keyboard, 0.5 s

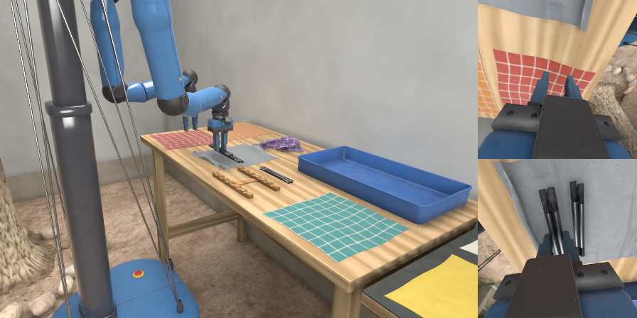R -71 427 1388, -1 100 0, 84 1 54, 23. L -215 386 1555, 0 100 1, -84 0 -54, 33. Base. Camera 478, 0 32 95, 100 -1 0

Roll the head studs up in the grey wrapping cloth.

R> d7 f20 w3 x23
